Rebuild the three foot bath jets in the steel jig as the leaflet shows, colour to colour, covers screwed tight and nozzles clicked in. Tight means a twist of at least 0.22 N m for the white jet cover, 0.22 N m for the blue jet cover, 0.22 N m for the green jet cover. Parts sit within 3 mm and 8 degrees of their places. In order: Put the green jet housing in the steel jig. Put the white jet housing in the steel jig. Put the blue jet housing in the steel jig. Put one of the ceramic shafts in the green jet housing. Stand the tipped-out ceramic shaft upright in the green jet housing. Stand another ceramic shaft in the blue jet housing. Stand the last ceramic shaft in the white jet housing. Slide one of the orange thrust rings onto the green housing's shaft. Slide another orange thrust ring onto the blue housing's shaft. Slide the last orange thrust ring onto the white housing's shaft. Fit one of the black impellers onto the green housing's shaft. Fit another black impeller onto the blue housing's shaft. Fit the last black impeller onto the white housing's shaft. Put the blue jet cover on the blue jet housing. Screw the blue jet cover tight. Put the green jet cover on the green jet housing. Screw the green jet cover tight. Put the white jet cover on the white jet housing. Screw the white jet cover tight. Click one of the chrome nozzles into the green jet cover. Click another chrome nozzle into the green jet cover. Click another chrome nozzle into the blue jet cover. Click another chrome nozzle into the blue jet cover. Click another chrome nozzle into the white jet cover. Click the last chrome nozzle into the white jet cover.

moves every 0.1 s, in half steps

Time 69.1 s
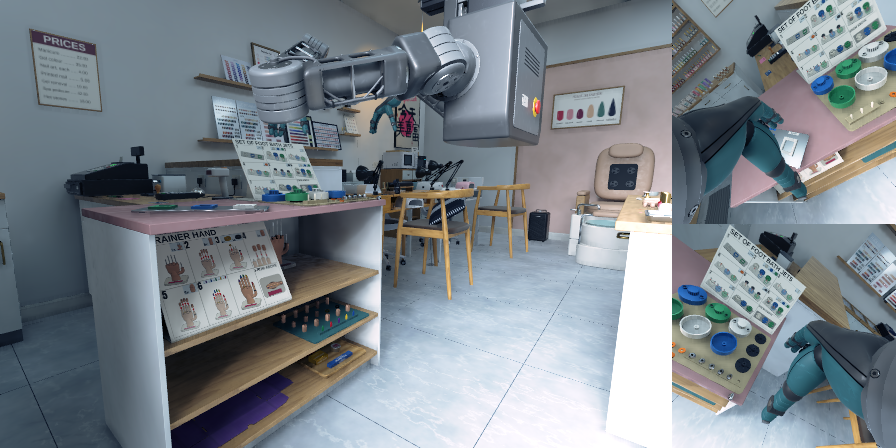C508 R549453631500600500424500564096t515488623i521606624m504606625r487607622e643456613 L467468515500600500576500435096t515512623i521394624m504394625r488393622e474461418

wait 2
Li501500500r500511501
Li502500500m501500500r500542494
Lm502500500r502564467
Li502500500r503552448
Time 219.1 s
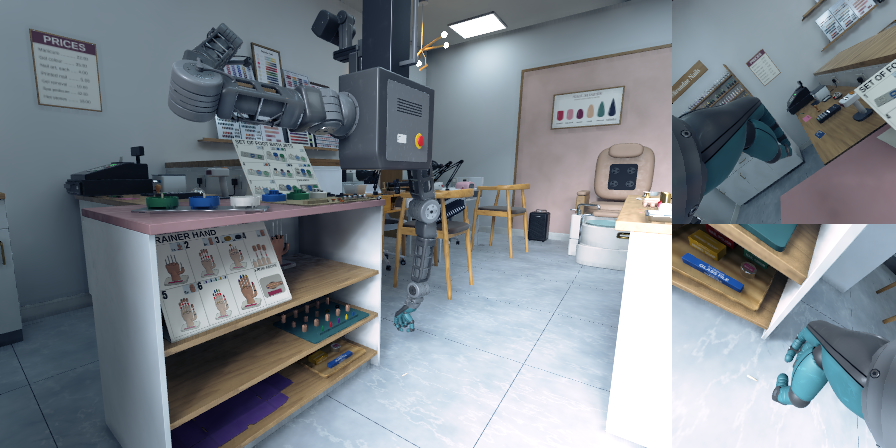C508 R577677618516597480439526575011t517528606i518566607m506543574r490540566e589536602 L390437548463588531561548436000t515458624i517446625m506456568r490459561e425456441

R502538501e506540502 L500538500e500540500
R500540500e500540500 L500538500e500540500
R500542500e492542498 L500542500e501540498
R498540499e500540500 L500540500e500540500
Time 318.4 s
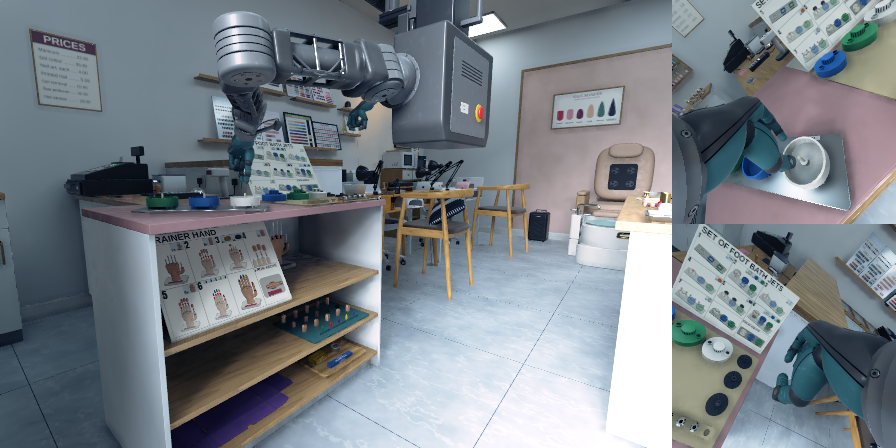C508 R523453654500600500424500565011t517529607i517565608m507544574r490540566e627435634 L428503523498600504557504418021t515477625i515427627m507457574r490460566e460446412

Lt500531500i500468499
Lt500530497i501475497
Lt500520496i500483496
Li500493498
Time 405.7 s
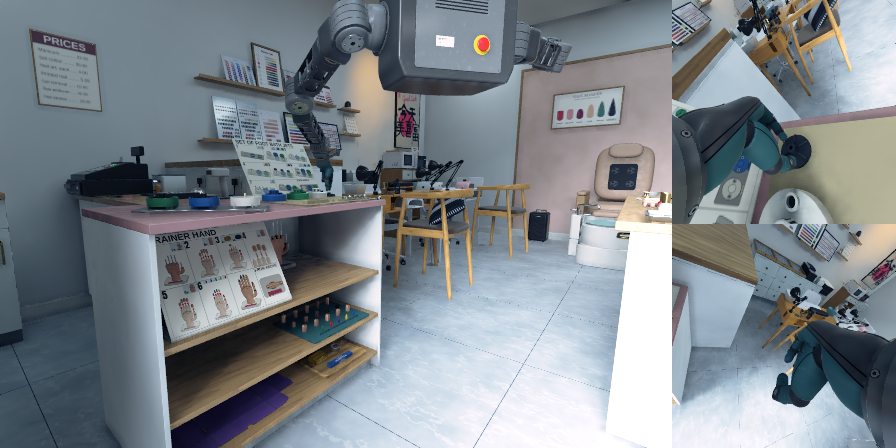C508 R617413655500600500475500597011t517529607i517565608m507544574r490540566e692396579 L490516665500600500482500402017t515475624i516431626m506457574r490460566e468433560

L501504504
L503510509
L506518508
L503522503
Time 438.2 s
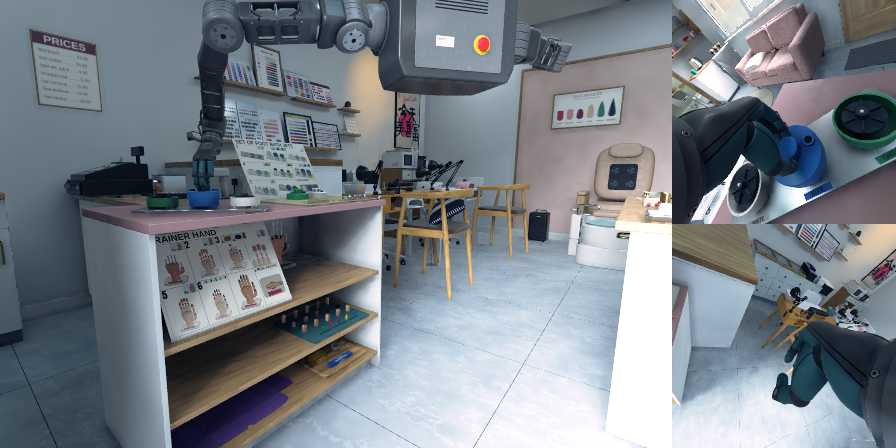C508 R617413655500600500475500597011t517529607i517565608m507544574r490540566e692396579 L397508519500600500491500600034t515481625i524431626m507433626r490460566e429407482

L500500500t502477495i499508498m499507497r500500498
Lt503466489i498515495m499512494r500500497
Lt502474493i499513497m500510496
L500500500500506500500t502475492i498515496m500512495r500500497
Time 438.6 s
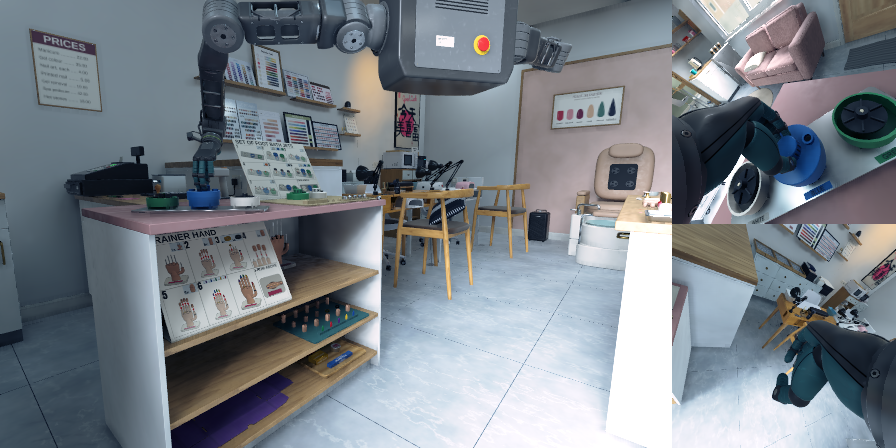C508 R617413655500600500475500597011t517529607i517565608m507544574r490540566e692396579 L397508519500600500491500600029t515476624i524431625m506433625r490460563e429407482

L500502500500520500500t502474492r500500497
L498504499500538500500
L499504498500554500500t502473492i498515496m500512496r500500497
L498504499500570500500t503469490i498517495m499514495
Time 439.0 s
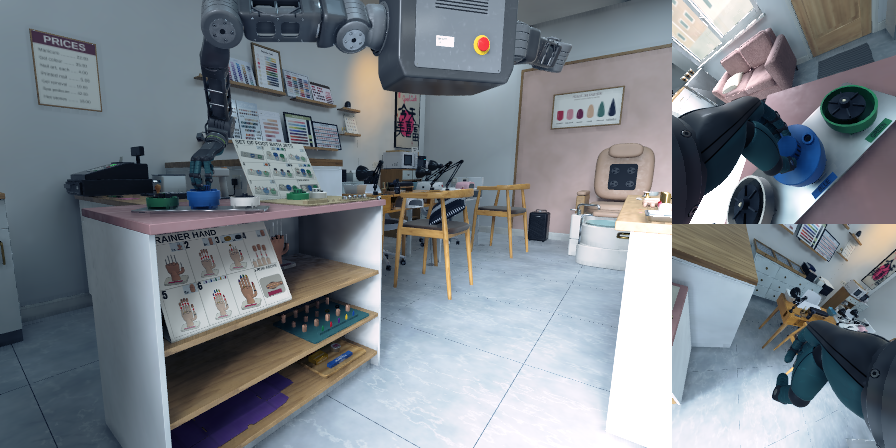C508 R617413655500600500475500597011t517529607i517565608m507544574r490540566e692396579 L397508519500600500524500597029t515477624i524432625m506433625r490460559e430405479

L498504499500584500500t503466487i498518494m499515494r500499497
L498504499500594500500t504465487i497519494m499516494e511476455
L498504499498598499500r500499498
L498504501500598500500r500499499
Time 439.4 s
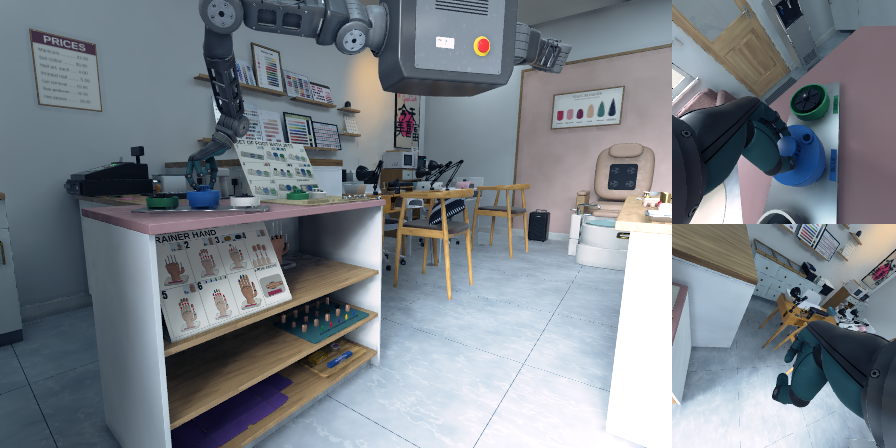C508 R617414655500600500475500597011t517529607i517565608m507544574r490540566e692396579 L397508520500600500581500559029t515476624i523432625m505434625r490459557e432400471

L498504501500598500500e520468454
L498504501500600500500
L499504502500600500500r500499499
L499504502500598500500
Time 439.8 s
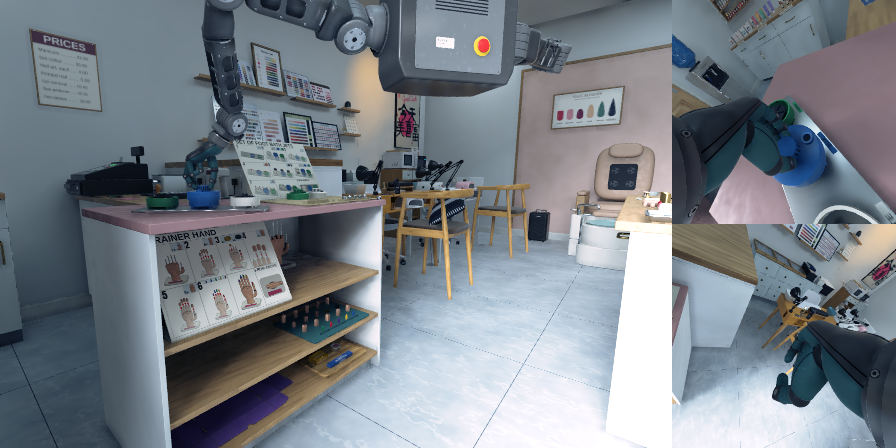C508 R617414655500600500475500597011t517529607i517565608m507544574r490540566e692396579 L397508520500600500599500489029t515477624i523432625m505434625r490457556e437392461

L499502502500598500500
L499502502500598500500
L499504502500598500500
L499504502500594500500
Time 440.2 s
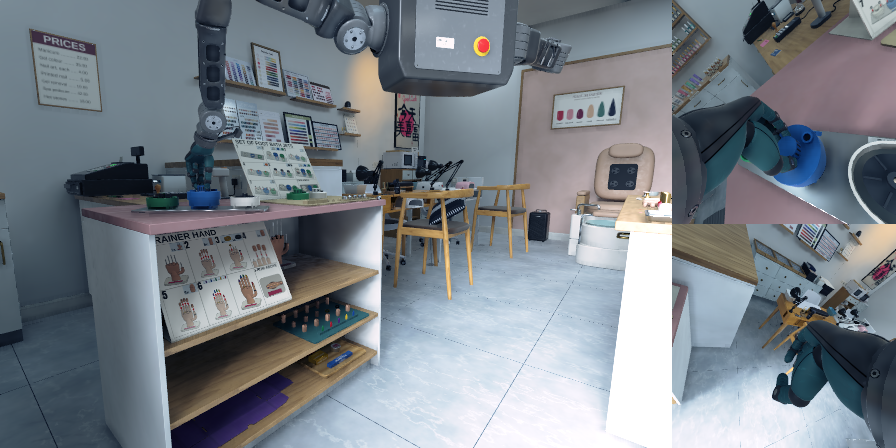C508 R617414655500600500475500597011t517529607i517565608m507544574r490540566e692396579 L397508520500600499567500426028t516477624i523432625m505434625r490457556e440388457

L502504501500586500500t502465487m501514494
L502502501500574500500
L500502500500560500500
L500502500501546498500
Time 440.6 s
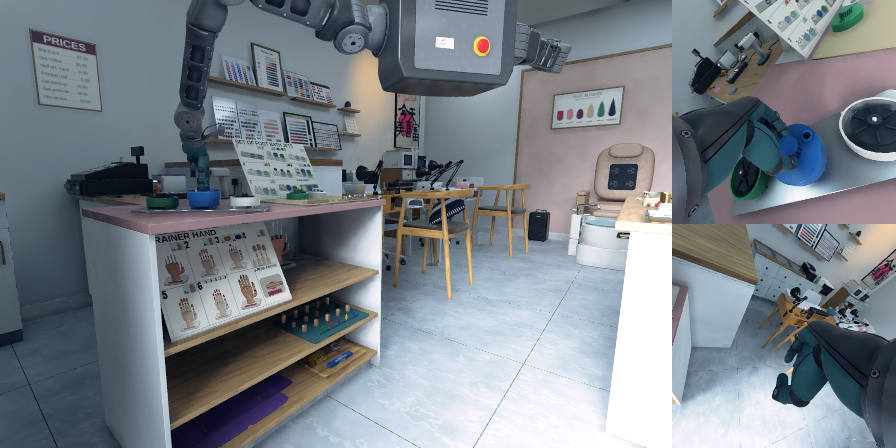C508 R617413655500600500475500597011t517529607i517565608m507544574r490540566e692397579 L397508520500600500522500403029t518477624i523432625m506435625r490457556e441393453

L502502501501534498500t498465487
L502502501500526500500
L502502501500522500500
L502502501500522500500
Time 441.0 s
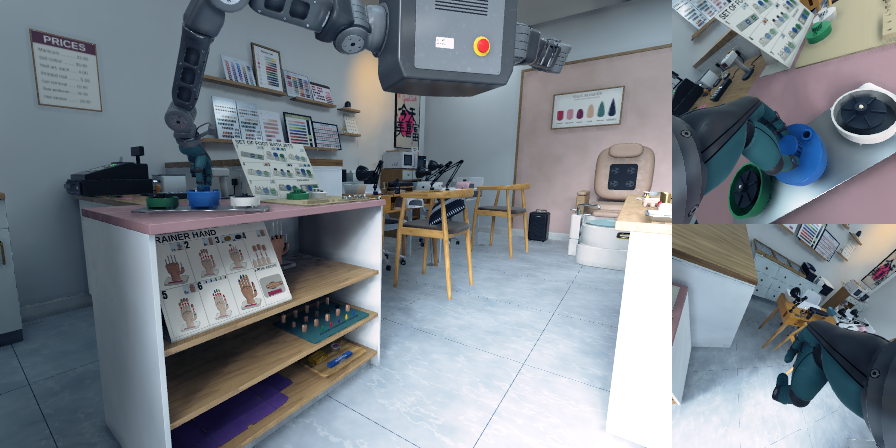C508 R617413655500600500475500597011t517529607i517565608m507544574r490540566e692396579 L397508520500600500504500400028t519476624i523432625m505435625r490457556e440396454

L502502501500524500500t495465487
L502502501500524500500
L502502501498524499500t493465487
L502502501498518499500
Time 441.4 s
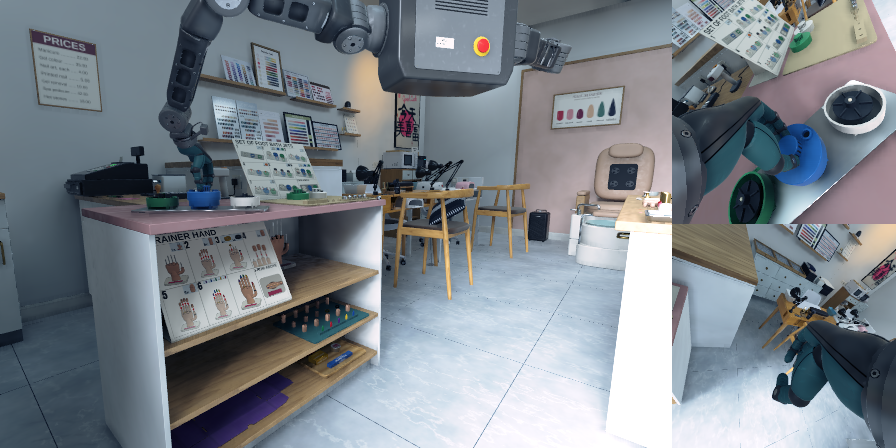C508 R617413655500600500475500597011t517529607i517565608m507544574r490540566e692396579 L397508520500600500488500401028t520476625i523432625m505435625r490457556e439397456

hold
L500502500500504500500t492465486
hold
hold
Lt490465486
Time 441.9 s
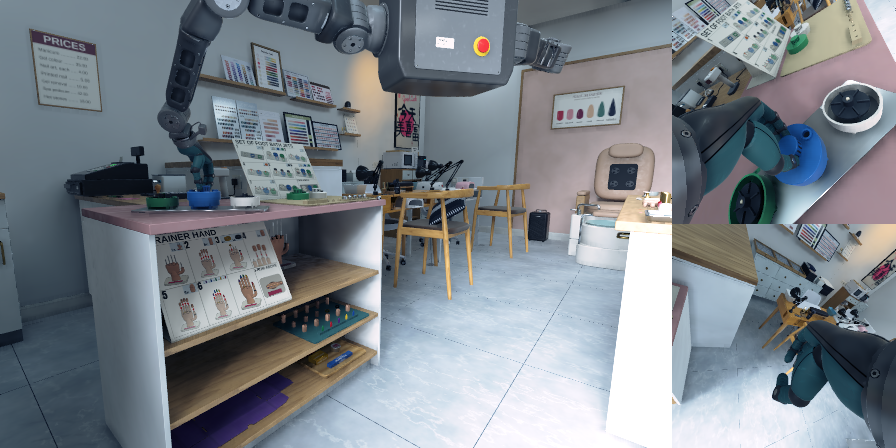C508 R617413655500600500475500597011t517529607i517565608m507544574r490540566e692396579 L397508520500600500486500401028t520476624i523432625m506435625r490457556e438398457

hold
hold
L500502500
Lt490465486i499519494e495494509
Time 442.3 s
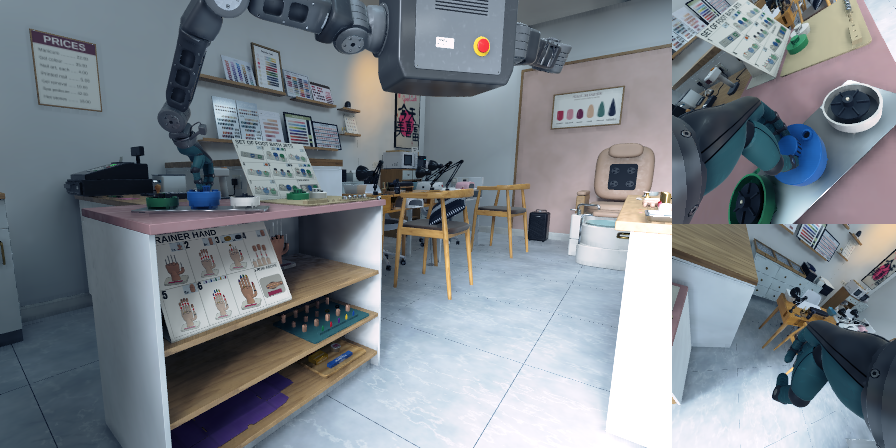C508 R617413655500600500475500597011t517529607i517565608m507544574r490540566e692396579 L397508520500600500486500401028t519476624i523432625m505435625r490457556e438398457

Le490488518
Le489484522
L502502501t489465486e489486522
Le492484520
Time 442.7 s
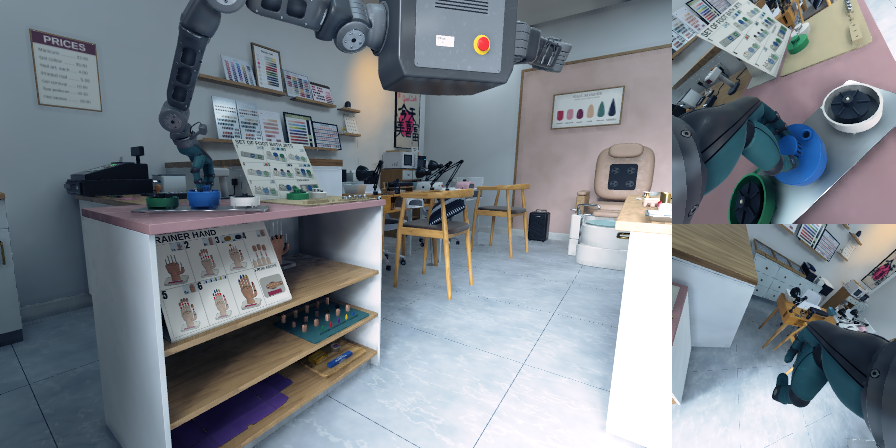C508 R617413655500600500475500597011t517529607i517565608m507544574r490540566e692396579 L397508520500600500486500401028t518476624i524432625m505434625r490457556e437394460

L502504501e492488520
Le491488524
hold
Lt488466486e492492520
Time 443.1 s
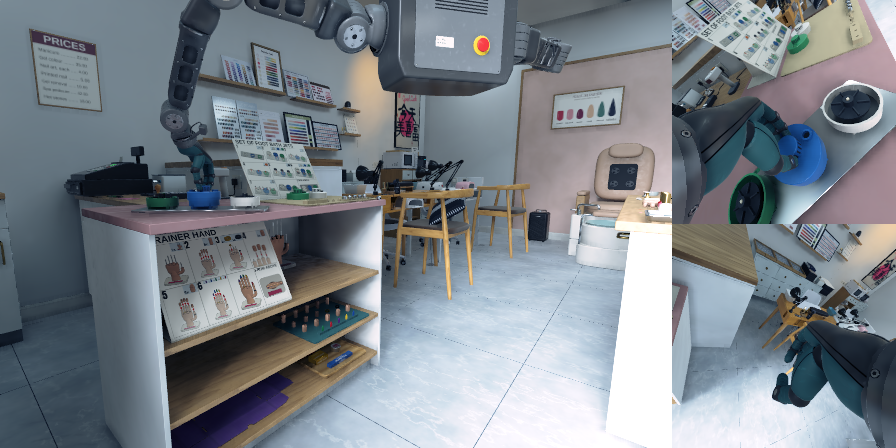C508 R617414655500600500475500597011t517529607i517565608m507544574r490540566e692396579 L397508520499600500487500401028t518476624i524432625m505434625r490457556e435391464

Lt493468488i498517495m500513495e491490524
L504502501501496498500t495486496i499508498m501506498
L504500501501486498500t500501500i500499500m500499500
L504500501500480500500t500502500i500497500m500497500
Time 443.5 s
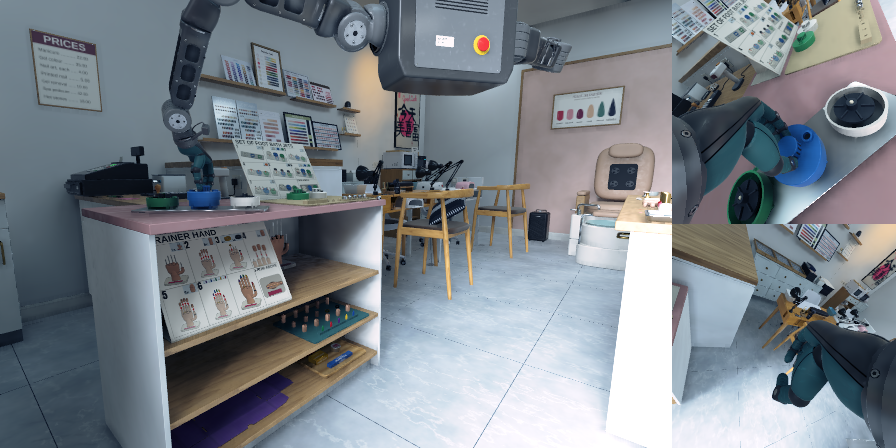C508 R617414655500600500475500597011t517529607i517565608m507544574r490540566e692396579 L397508520500600500492500400030t517478624i524431625m506434625r490457556e435389466

L504500501500480500500t501504500i500495500m500495500
L502490501500486500500t500510500i500487500m500486500r500501503
L500476500t499512500i500489500m501486500r500501505
L502464507500496500500t498508500i500493500m501490500r500501505
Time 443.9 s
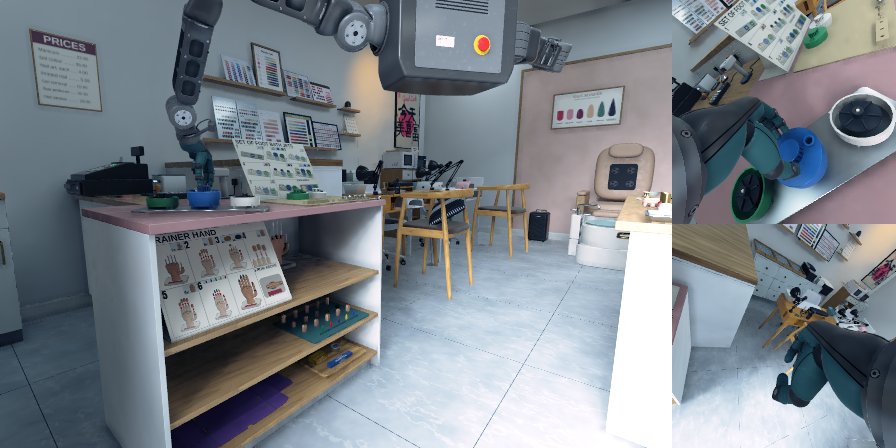C508 R617413655500600500475500597011t517529607i517565608m507544574r490540566e692396579 L398505520500600500503500400054t516489625i524419626m506420625r490458559e436386464

L509456517500496500500t499502500m501497500r500501506
L524460539500494500500t499498500r500501505
L535472563500490500500r500501504
L547484579500486500500r500501503
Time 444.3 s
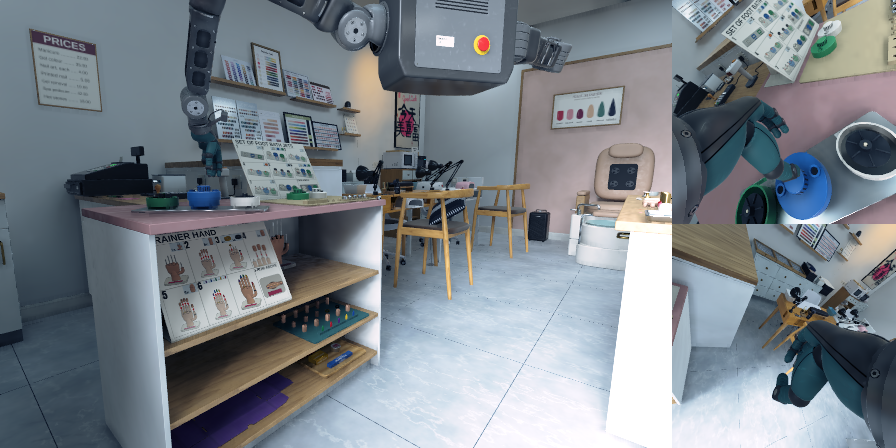C508 R617413655500600500475500597011t517529607i517565608m507544574r490540566e692396579 L403497531500600500509500400055t515488625i524419626m507419625r490459565e438380464

L551492586500484500500
L553498589500482500500
L553502589500482500500
L554502590502480499500
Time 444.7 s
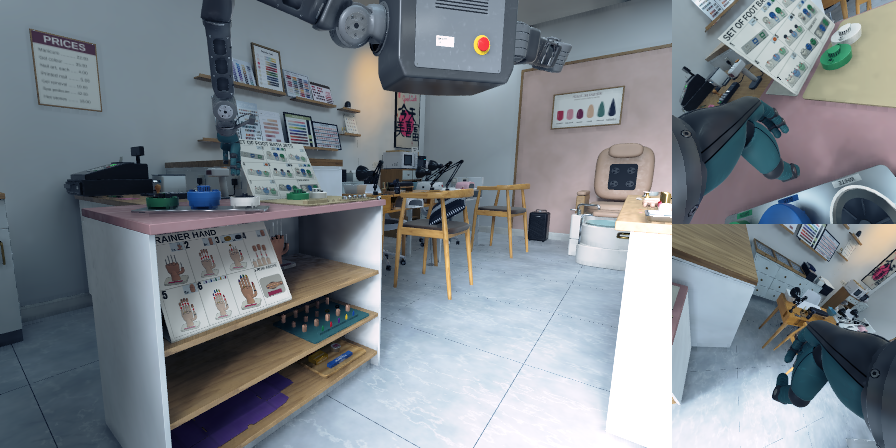C508 R617413655500600500475500597011t517529607i517565608m507544574r490540566e692396579 L414497548500600499521499402055t515488625i524419626m507419625r490460566e435379472

L553502589502478501500
L552502591500478500500
L552504591500478500500
L553502589502478501500
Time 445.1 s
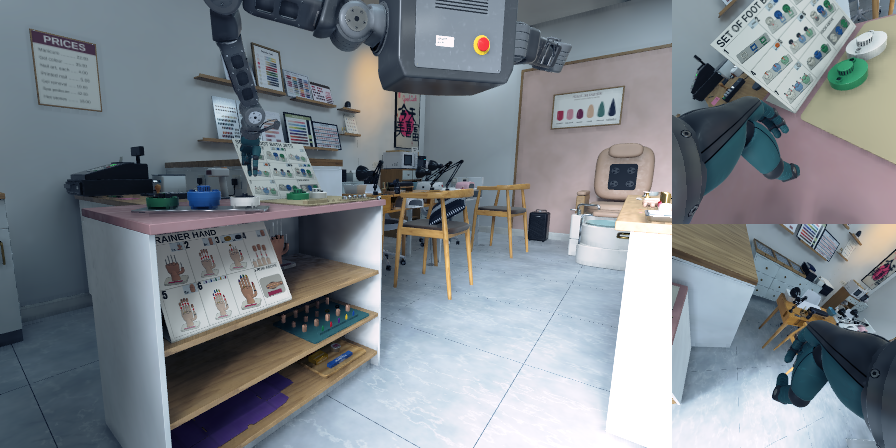C508 R617413655500600500475500597011t517529607i517565608m507544574r490540566e692396579 L427498570500600500539500408055t515488625i524419626m507419625r490460566e431385481

L553502589502478501500
L553502589500478500500
L551504586500478500500
L551504586500478500500
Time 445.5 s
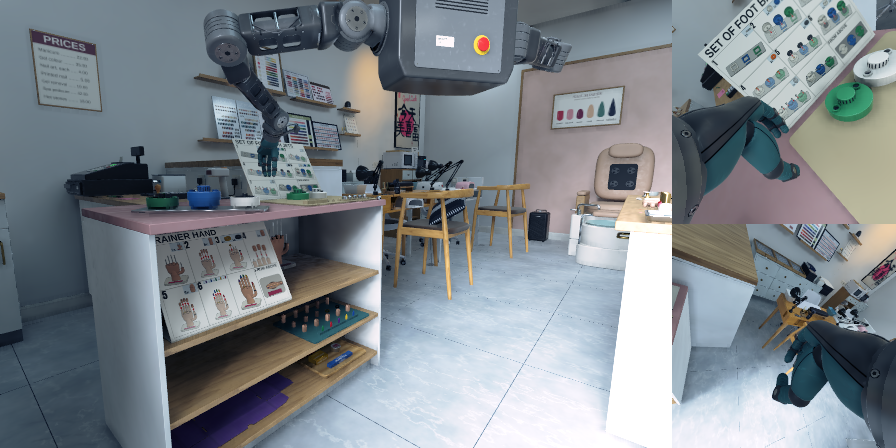C508 R617413655500600500475500597011t517529607i517565608m507544574r490540566e692396579 L438498589500600500554500416055t515488625i524419626m507419625r490460566e430415483

L553506587500478500500
L555506588500480500500
L553508587499484502500
L551510580499486502500
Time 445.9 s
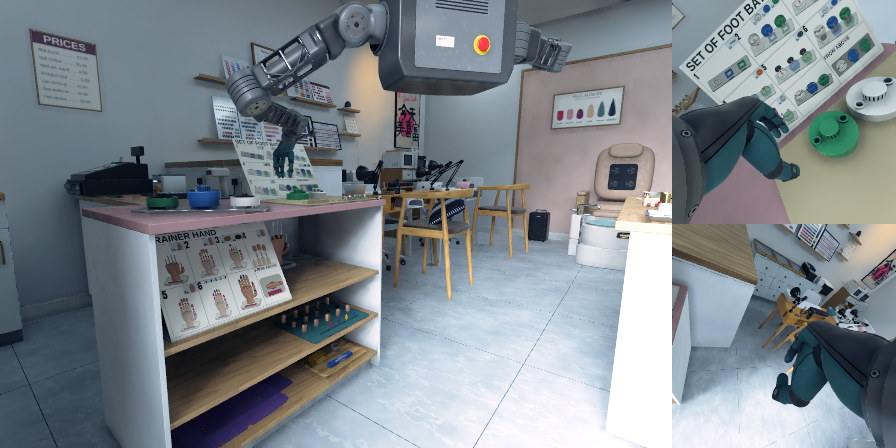C508 R617413655500600500475500597011t517529607i517565608m507544574r490540566e692396579 L450500608500600499565499424055t515488625i524419626m507419625r490460566e439444498

L547514573500488500500
L538518562502490501500
L531522551502494501500
L521528534499496502500
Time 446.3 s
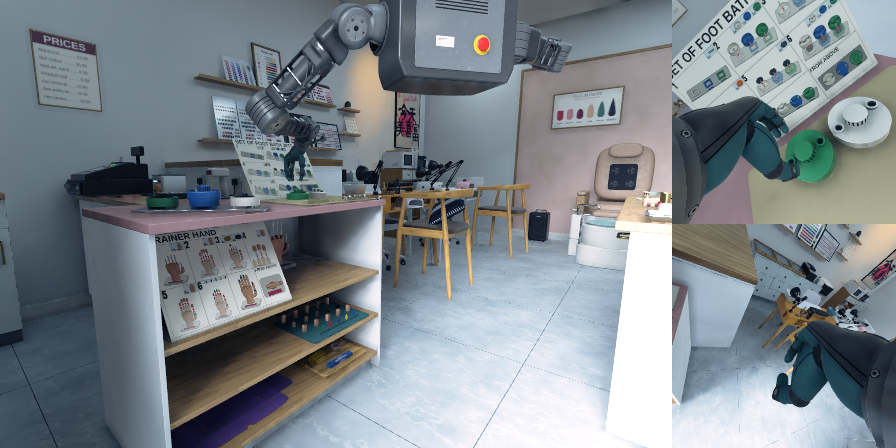C508 R617413655500600500475500597011t517529607i517565608m507544574r490540566e692396579 L457504621500600500570500428055t515488625i524419626m507419625r490460566e449455513

L511532518
L504530507
L499522502
L500512500
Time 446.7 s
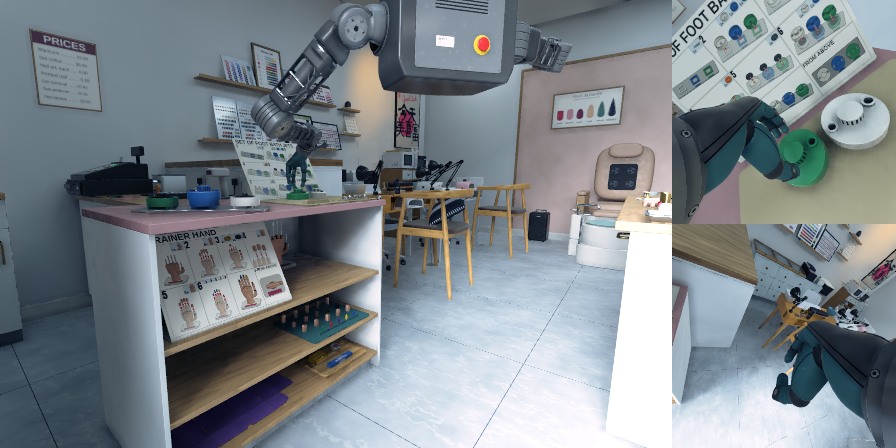C508 R617413655500600500475500597011t517529607i517565608m507544574r490540566e692396579 L458509622500600499570500429055t515488625i524419626m507419625r490460566e452457516

hold
hold
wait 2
L499508502
L499516504
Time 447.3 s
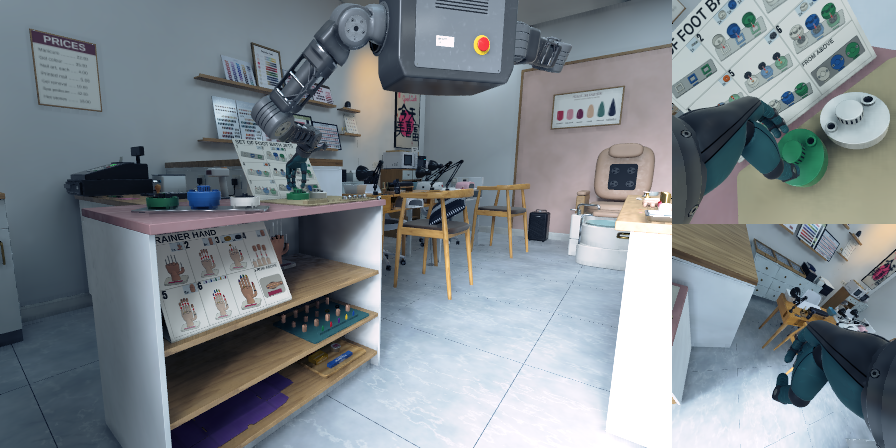C508 R617413655500600500475500597011t517529607i517565608m507544574r490540566e692396579 L458510623500600500570500429055t515488625i524419626m507419625r490460566e452458516

L501522502
L500522500
L500518500
L500512500
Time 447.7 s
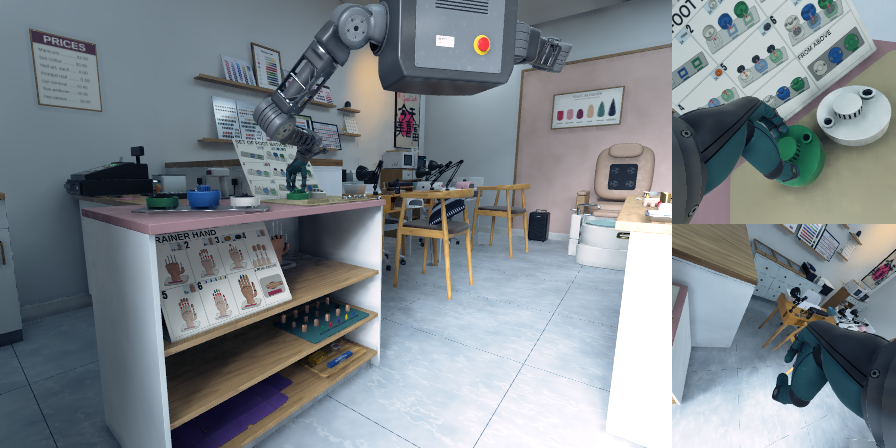C508 R617413655500600500475500597011t517529607i517565608m507544574r490540566e692396579 L458515623500600500570500429055t515488625i524419626m507419625r490460566e454459516

hold
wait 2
Lt500495500i500505500m500505500
hold
Li500505500m500505500
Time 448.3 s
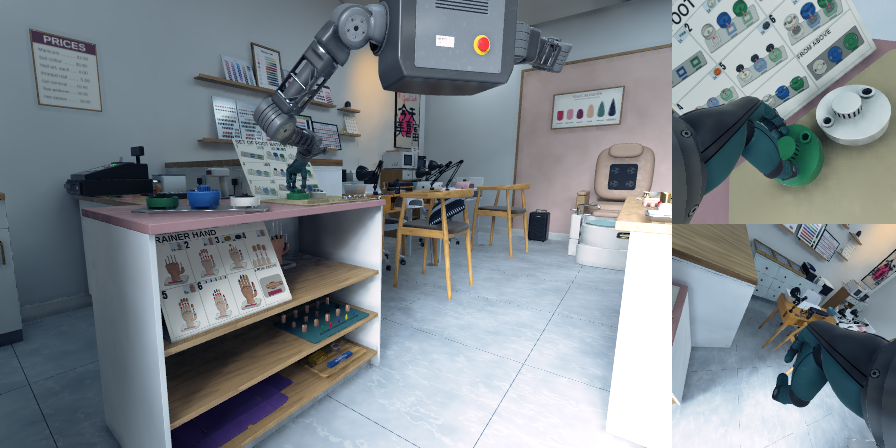C508 R617413655500600500475500597011t517529607i517565608m507544574r490540566e692396579 L458515623500600500570500429048t515485625i524422626m507422625r490460566e454459516

Lt500496500i500505500m500505500
Lt500496500i500506500m500505500
Lt500496500i500506500m500505500
Lt500496500i500506500m500505500
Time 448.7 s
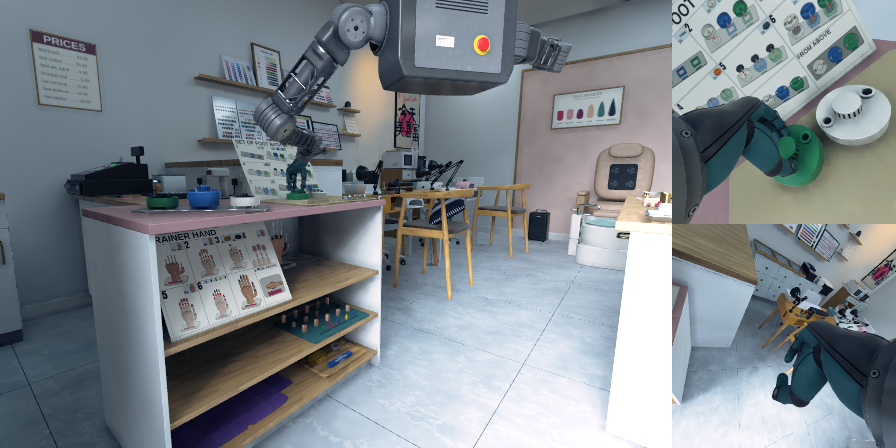C508 R617413655500600500475500597011t517529607i517565608m507544574r490540566e692396579 L458515623500600500570500429037t515480625i524429626m506428625r490460566e454459516

Lt500495500i500506500m500505500
Lt499495500i500506500m500505500
Lt500498500i500502500m500501500
L500502500t501485497i499507498m500506498r500500498
Lt502472491i498513495m499512495r500500497
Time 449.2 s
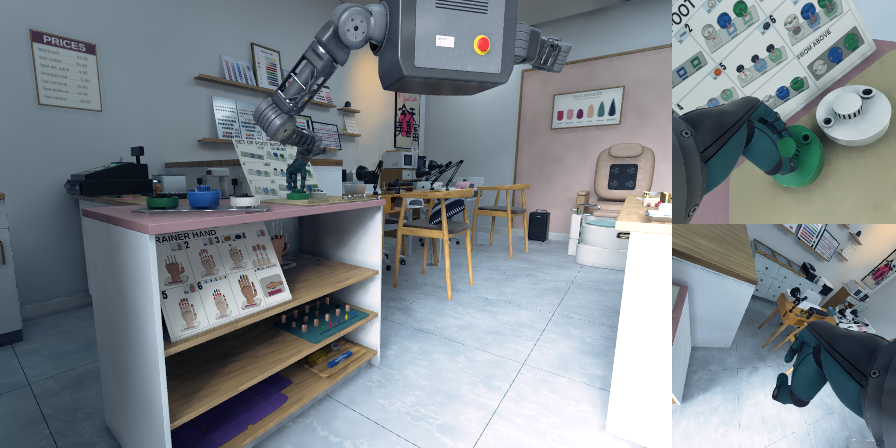C508 R617413655500600500475500597011t517529607i517565608m507544574r490540566e692396579 L458515623500600500570500429032t515479625i524433626m507432626r490460566e454459516

Lt504463486i498518494m499516493
Lt504465487r500500497
Lt504465487i497519494m499518493r500500497
L500500500
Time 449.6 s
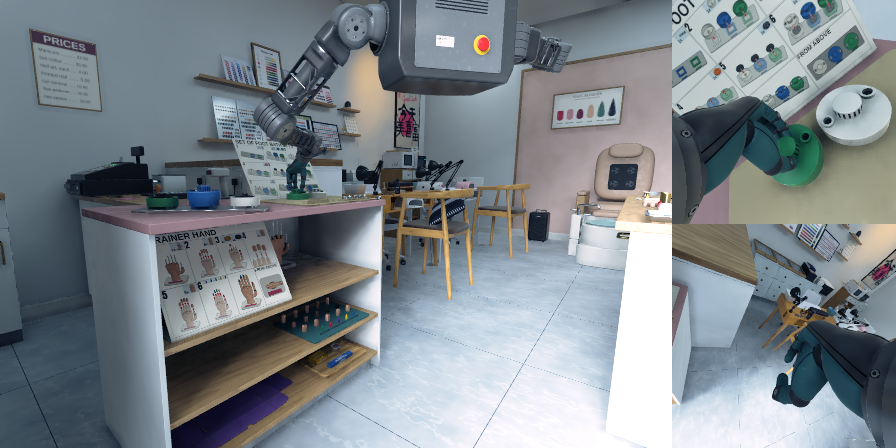C508 R617413655500600500475500597011t517529607i517565608m507544574r490540566e692396579 L458515623500600500570500429029t515476624i525433625m506432625r490460562e454459516

Li497520494r500500497
hold
Lr500499497
L500492500
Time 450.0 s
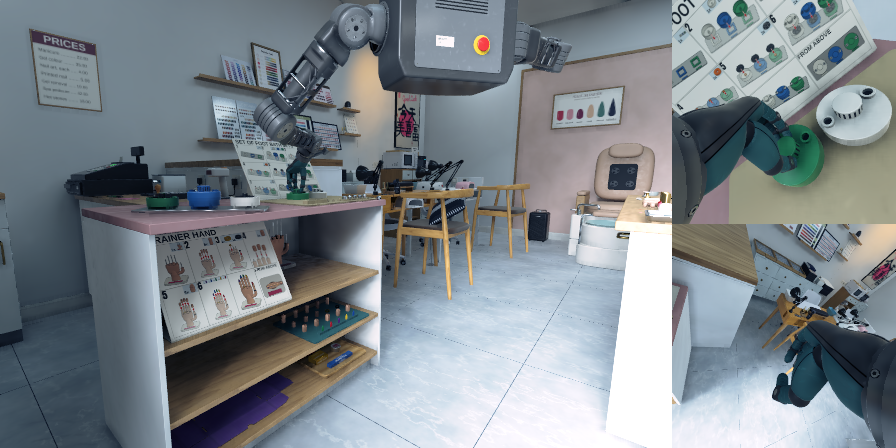C508 R617413655500600500475500597011t517529607i517565608m507544574r490540566e692396579 L458515623500600500570500429029t516477625i525433626m505433625r490460559e454459516

L500480500
L495464494500496500500t503464486m501516493r500499498
L488452484500490500500
L475448465500480500500
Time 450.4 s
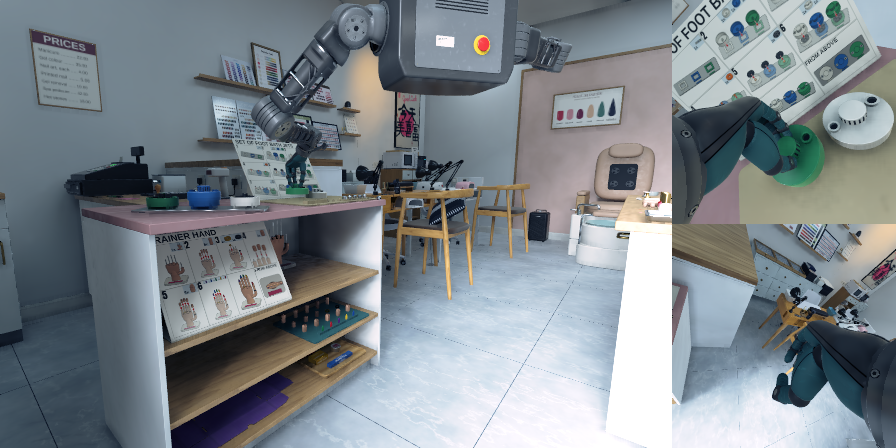C508 R617413655500600500475500597011t517529607i517565608m507544574r490540566e692396579 L457508621500600500573500431029t516477625i525433626m506433625r490458556e452458515

L462452445500472500500r499498499
L454460432500468500500
L451470427500464500500
L452476429500462500500e475478457
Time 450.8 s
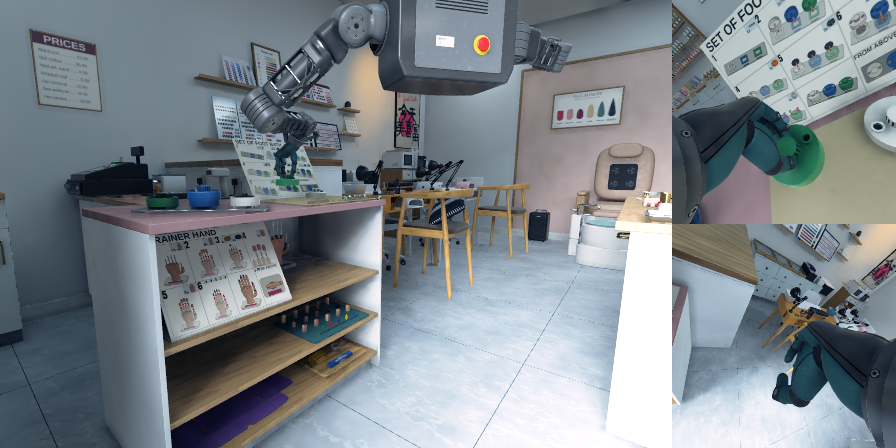C508 R617413655500600500475500597011t517529607i517565608m507544574r490540566e692396579 L448499608500600501587500450029t515476625i526434626m507433625r489456555e447454506

L455480434498462499500
L456484439498462499500
L457488441498464499500
L458490444498464499500
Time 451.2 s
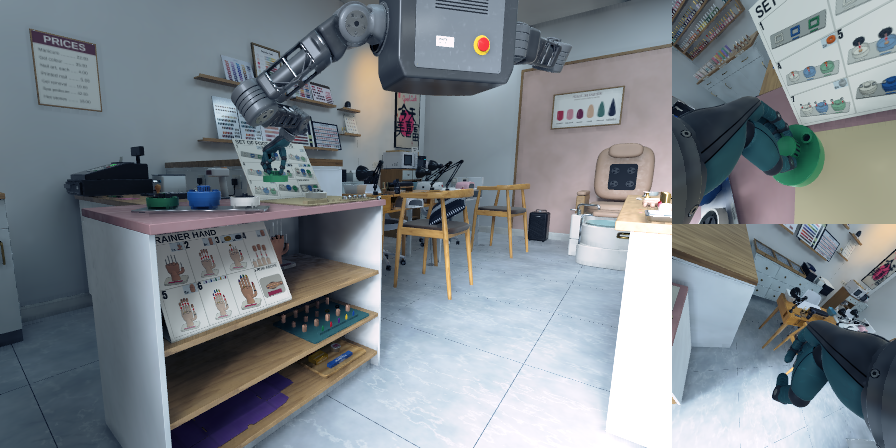C508 R617413655500600500475500597011t517529607i517565608m507544574r490540566e692396579 L438496594500600500597500477029t515476625i526434626m507433625r489456555e443450498

L458490446499462502500
L457492447499462502500
L459492448498464499500t505464486i495520493
L459494450498464499500e491486481
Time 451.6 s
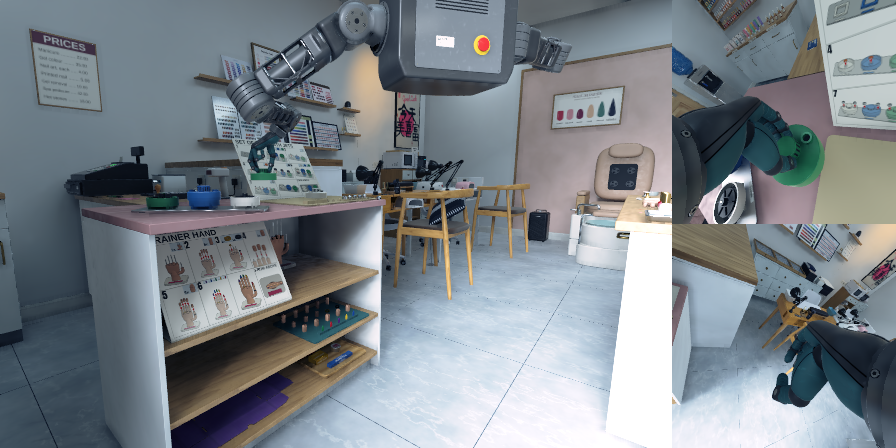C508 R617413655500600500475500597011t517529607i517565608m507544574r490540566e692396579 L429494582500600500600500505029t515476625i525433626m507433625r489456555e442448492

L459494450500462500500
L459494450499462502500
L460496452498464501500
L460496452498464499500
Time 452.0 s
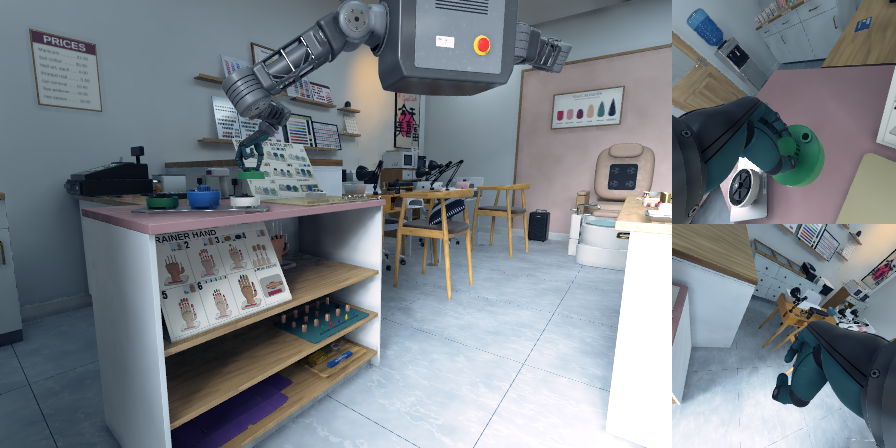C508 R617413655500600500475500597011t517529607i517565608m507544574r490540566e692396579 L420493571500600500595500532029t516477625i524433626m507433625r489456555e441446488

L458496452500462500500
L458496452500462500500
L458496452498464499500e498490487
L458498452498464499500e486472485
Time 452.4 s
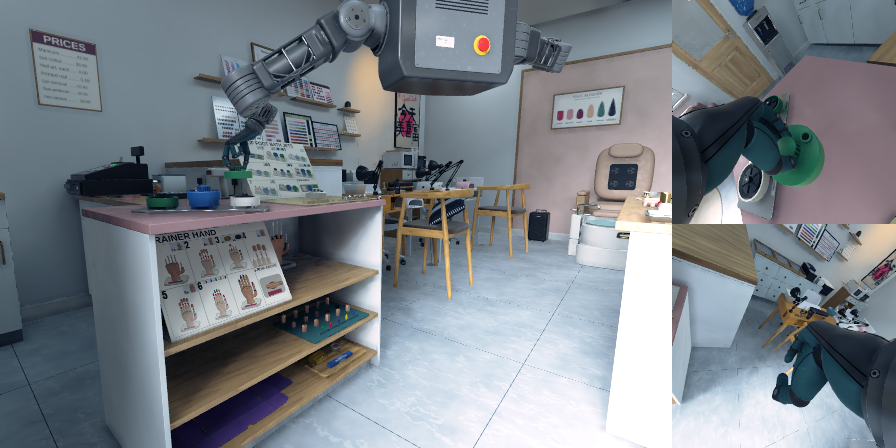C508 R617413655500600500475500597011t517529607i517565608m507544574r490540566e692396579 L411492561501600500582499558029t516477625i524433626m507433625r489456555e441445485

L456496451499464502500e479460485
L456496451499462502500e477454487
L456496451500462500500e477446487
L454496451500464500500e479446487
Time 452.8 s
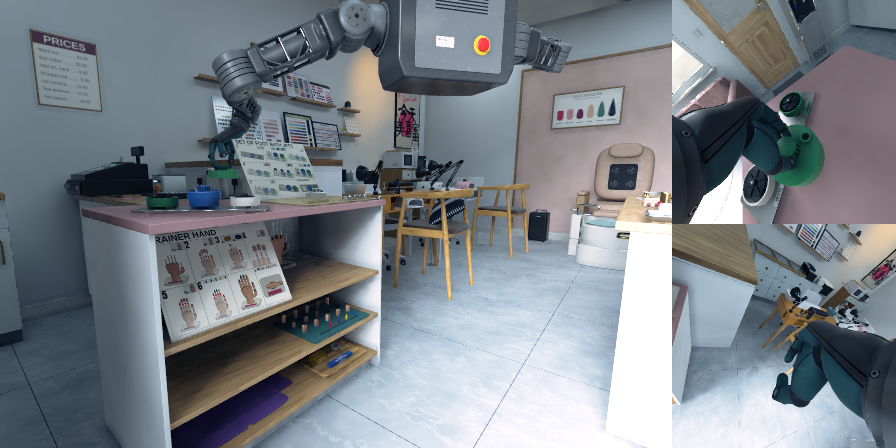C508 R617413655500600500475500597011t517529607i517565608m507544574r490540566e692396579 L401492550500600500562500578029t516477625i524433626m507433625r489456555e436436481

L453494448500464500500e483448488
L452494446500464500500e484448491
L450496443498464499500e485448493
L447496440498462499500e487448494
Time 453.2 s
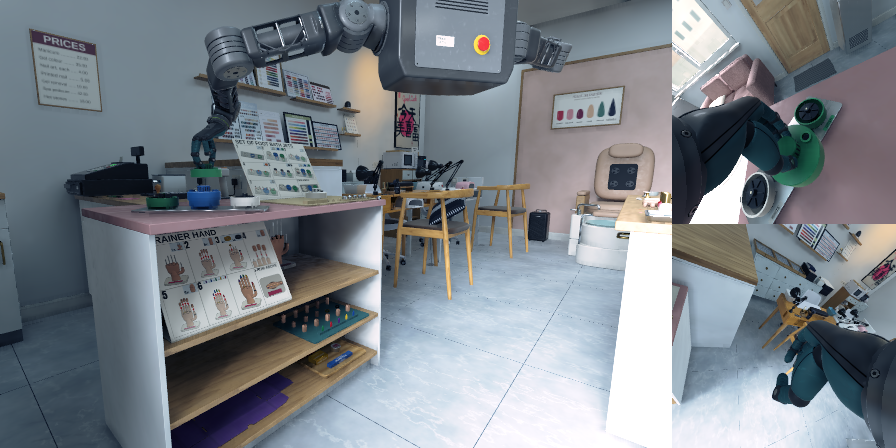C508 R617413655500600500475500597011t517529607i517565608m507544574r490540566e692396579 L391491538500600500538500592029t517477625i524433626m507433625r489456555e433424479

L444496437499462502500t502464486e491462495
L442498435499464502500
L442502435500468500500
L448508438500472500500
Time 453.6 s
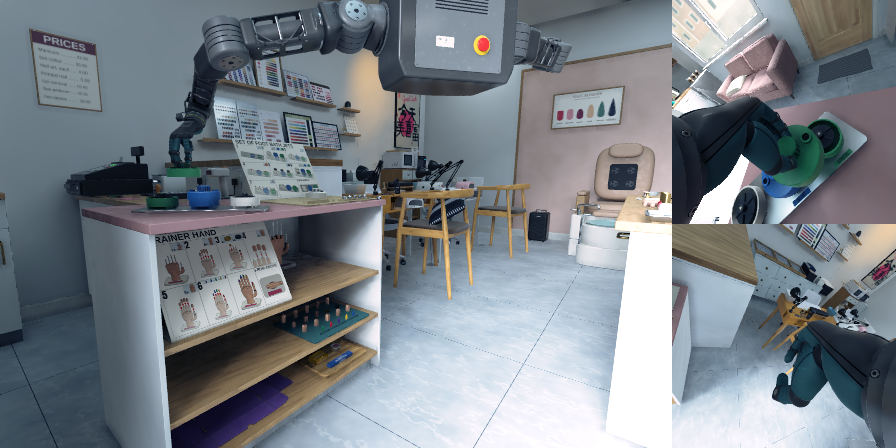C508 R617413655500600500475500597011t517529607i517565608m507544574r490540566e692396579 L378491524500600500512500599029t516477625i524433626m507433625r489456555e432420478

L454512446500478500500
L465520458498484499500
L475526472498490501500
L484526483499496502500
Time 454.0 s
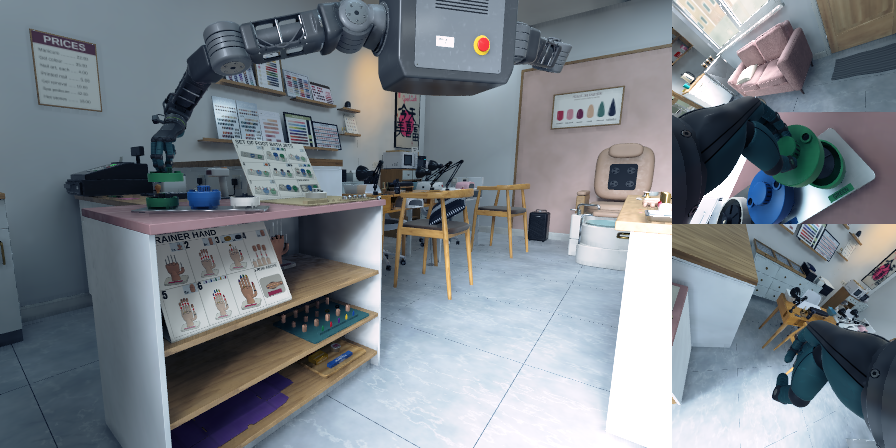C508 R617413655500600500475500597011t517529607i517565608m507544574r490540566e692396579 L369495515500600500498500600029t516477625i524433626m507433625r489456555e432423480

L494522492
L499514498
hold
hold
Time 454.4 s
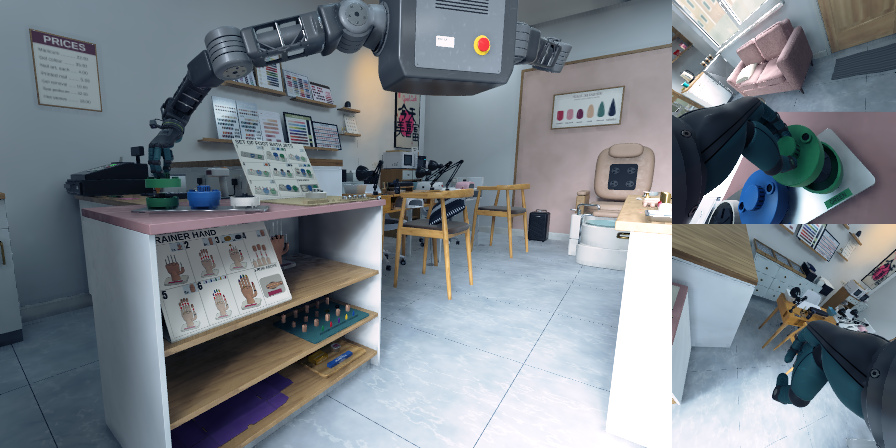C508 R617413655500600500475500597011t517529607i517565608m507544574r490540566e692396579 L369498514500600500498500600029t516477625i524433626m507433625r489456555e432425481

hold
hold
hold
L494504505
L488510511
